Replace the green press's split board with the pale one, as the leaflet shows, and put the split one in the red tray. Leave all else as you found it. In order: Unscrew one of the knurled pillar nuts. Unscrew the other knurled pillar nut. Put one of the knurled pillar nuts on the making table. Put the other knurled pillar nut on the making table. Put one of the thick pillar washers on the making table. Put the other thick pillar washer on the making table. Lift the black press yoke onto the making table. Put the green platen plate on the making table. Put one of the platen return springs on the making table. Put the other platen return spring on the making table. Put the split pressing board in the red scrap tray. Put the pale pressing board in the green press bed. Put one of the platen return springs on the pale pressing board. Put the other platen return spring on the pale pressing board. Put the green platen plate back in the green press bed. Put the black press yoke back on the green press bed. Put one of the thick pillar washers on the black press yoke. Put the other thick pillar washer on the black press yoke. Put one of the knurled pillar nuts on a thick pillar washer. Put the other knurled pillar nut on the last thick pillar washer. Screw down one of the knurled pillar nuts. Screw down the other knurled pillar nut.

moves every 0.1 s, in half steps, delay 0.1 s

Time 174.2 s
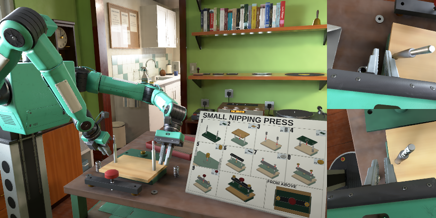C512 R434601515525582551590500456013e396477443 L497604487475582449410500544013e481552603

R448476463500502500508 L550482538500504500513
R463504473e479508463 L542496528
R482522487500502500500e502534464 L525508517500502500500
R490530494e510546464 L515512510
R490532494e511544469 L514512512
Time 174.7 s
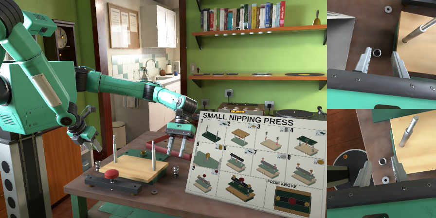C512 R425596508527582550588500453042e387473435 L508600495474582450411500546043e482551606

R490534494e512544474 L511514512
R493534496 L506522508
R496532499 L502526504
R497520500 L500516500500502500500
hold
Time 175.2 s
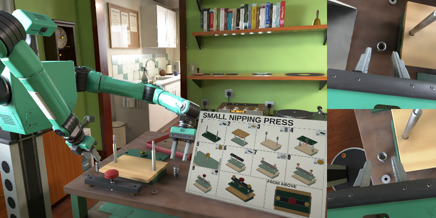C512 R423605507527582550588500453042e391484429 L511606497474582450411500546043e481553606

hold
R497498500 L496498502
hold
R500502500 L497502497
R502510504 L494508492
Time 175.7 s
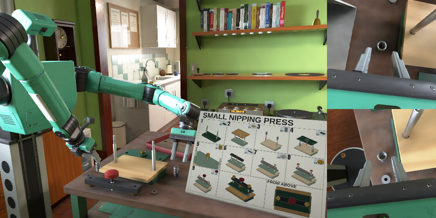C512 R423606507527582550588499453042e391485429 L511607497473582450412500547043e481553606

R505520510 L491518487
R510530516 L487532481
R511534520 L484536478
R508528518 L487528481
R504518511 L492516488
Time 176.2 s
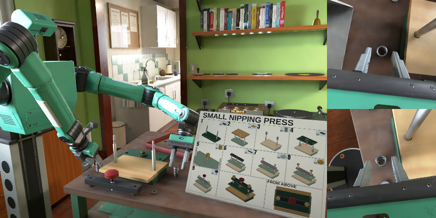C512 R426614511527582550588500453042e398493432 L509614492473582450412500547043e480557601

L494506495
R497500500
hold
R497498500500500500476 L499498502500500500476
hold
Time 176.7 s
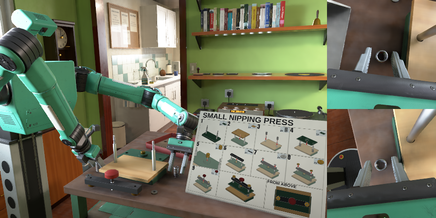C512 R426615512527582550588500453042e399494432 L508616491473582450412500547043e480558601

hold
L497496500
hold
R497500500500502500496 L497496500500500500496
L497498500
hold
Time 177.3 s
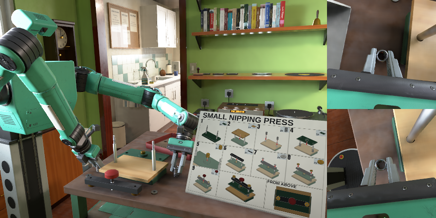C512 R426615512527582550588500453022e399494432 L508616491473582450412500547022e480558601

hold
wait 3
L497496497
hold
hold
R497488500 L497486500
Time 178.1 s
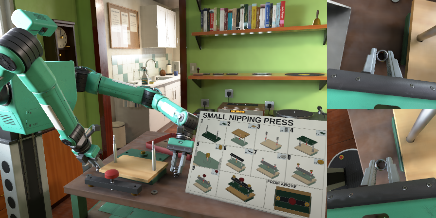C512 R426615512527582550588500453022e399494432 L508616491473582450412500547022e480558600

R497472500 L497472500
R499450502 L496450502e508472499
R499432502 L496432502
R503418503 L490416499
R510408504501498498500 L481408497
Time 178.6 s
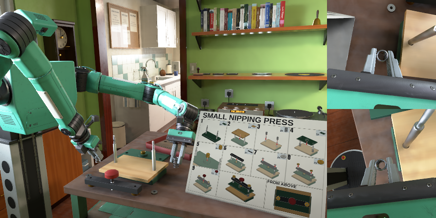C512 R426603512527582550588500452022e395484434 L508604491473582450412500547022e481552602

R516402503 L470400495501500498500
R524400502 L461396496
R531408503 L451406495500500500500
R537420506 L446422493
R547452506e494472534 L441456492
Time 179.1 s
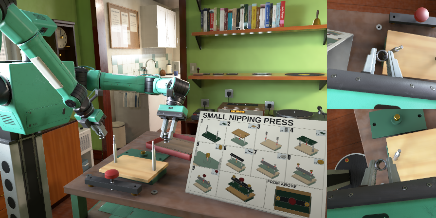C512 R434576513527582550588499453022e378458443 L496576489474583450412500547022e484539605

R553484506e519496530 L441484492
R544502504500500500500e527512515 L454502495
R528506501e523516504 L469506497
R510504501 L481504497
L490500499
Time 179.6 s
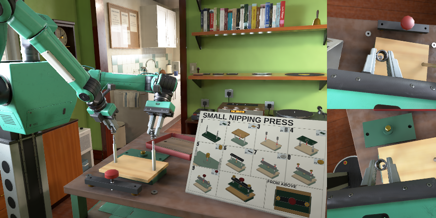C512 R445575514527582550588500453022e382458448 L486575488473582450412500547022e483539606

R497498500
hold
hold
hold
hold
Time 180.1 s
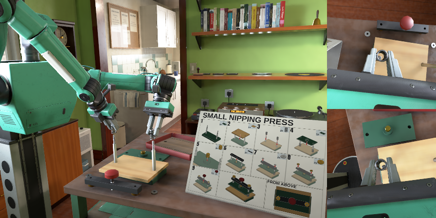C512 R445575514527582550588500453022e383458448 L486576488473582450412500547022e483539606

hold
L498498499
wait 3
R497504497 L496504502
R497512497 L497512503
R497526497 L497526503
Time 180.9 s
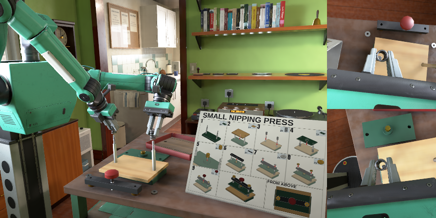C512 R445575514527582550588500453022e383459448 L486576488473582450412500547022e483539606

R497538497 L499538502
R497540497 L499540502
R498536499 L497536500
R497532500 L497532500
R496534499 L497532500
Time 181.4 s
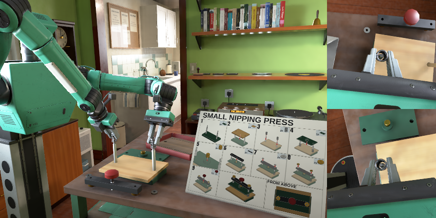C512 R445585513527582550588500453022e389466445 L486586489473583450412500547022e483544607

R496546499 L497542500
R498558499 L497556500
R498564499 L498564499500498500500e495526496
R496562499 L497564500e495526493
R496548499 L497546500e495522493
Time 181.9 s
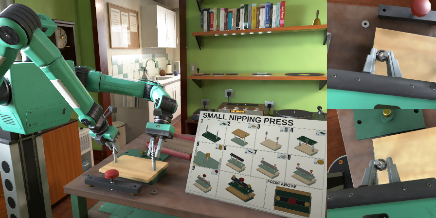C512 R445599513527582550588500453022e397479441 L486600489473583450412500547022e482550607

R497530500 L497530500
R497514500 L497514500
hold
hold
R497498500
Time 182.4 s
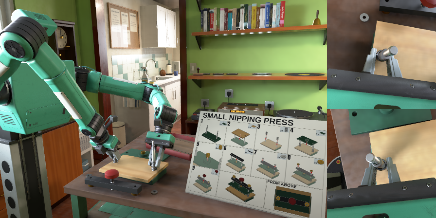C512 R445607513527582550588500453022e400486440 L486608489474582450411500546022e481553607

hold
hold
hold
R497498500500500500520 L497498500500500500520
hold
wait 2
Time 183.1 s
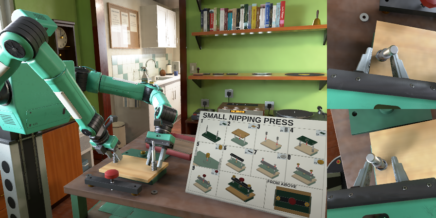C512 R445607513527582550588500453042e400486440 L486608489474582450411500546042e481553607

R497494497 L499494502
R495486490 L502484507
R489472482 L506470518
R481454473500502500500 L511454530501500498500
R476440466497510500503 L509446542504500495506
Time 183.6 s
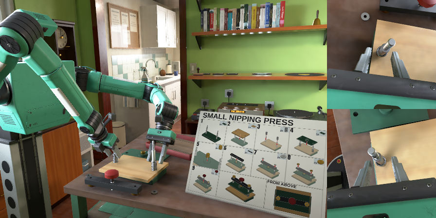C512 R443602511527582550588500453042e398483439 L488604492474582450411500546042e481552609

R474436469495528503500 L499452560511500494500
R470440479491550508507 L484468576518502492510
R467444490488572514500 L471488591526502488500
R466446494487584515500 L463500598532500485500
R464446496488584516500 L460506595531500482500
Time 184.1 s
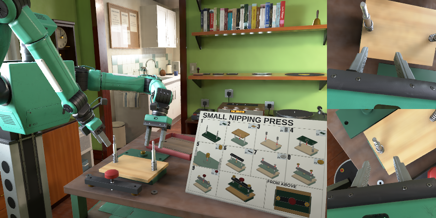C512 R436586504539588528558500419049e385459451 L485595512481591464412500547056e481543622

R467450495493576518500 L462510584529500485500
R479470497496546510500e459460623 L475506550518500492500
R491490498e489492528 L490502515508500497500
R499502492502502501500e505504485 L500502494
R501502493e507506477 L501500493e501494496
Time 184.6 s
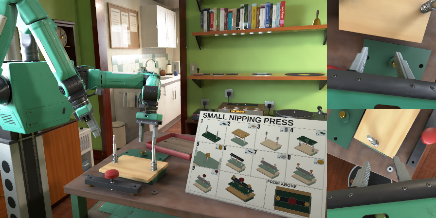C512 R430578503538592506517499401049e374442484 L479597526490597480411500546056e479538629

Re508506470
Re510508461
Re511514444
Re513520430
Re515528418
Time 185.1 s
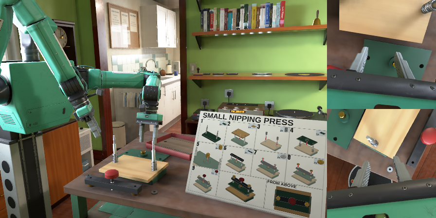C512 R430578503538592506517499401049e376445471 L479597526490597480411500547056e479537629

Re516538408
Re517546404
Re517554404
Re516562405
R497500497e513568411
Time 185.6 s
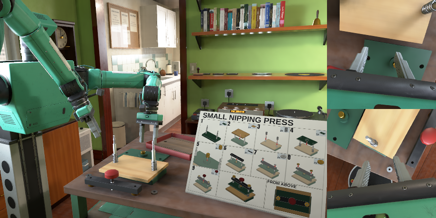C512 R430578503538592506517499401049e379455450 L479597526490597480411500547056e479537629

R498500496e514574417
Re513580421
Re512584428
R497500500498502499500e512588434
R496498499500504500503e510586445 L496498502500500500506
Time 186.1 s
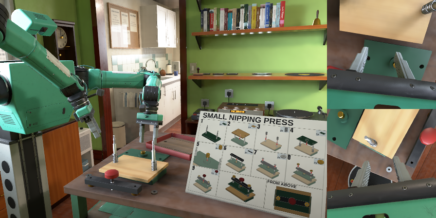C512 R430578503538592506517499401049e383479425 L479597526490597480411500547056e479537629

R484488497500532506500e513544482 L483502535511500494500
R466474497501568514500e517490523 L466508576525500487500
R461488503501574517500e522480535 L464520585527500487500
R468514504501560514500e528496529 L471532570523500488500
R483530498502536510500 L484538539515500492500
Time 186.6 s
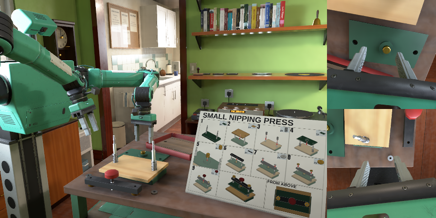C512 R424576503528596491472499404052e386482426 L473600541498600496412500547062e477535634

R493532496502516504500 L493536515
R495522496502506501500 L495522503
R496506499 L496506502
hold
hold
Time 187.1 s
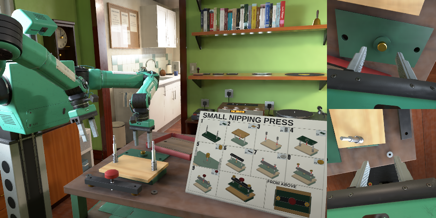C512 R423582502524597489461499408052e391485428 L471607544501600501412500547062e477537636

L497506497
L497516497
L496526499
L496534499
L496538499
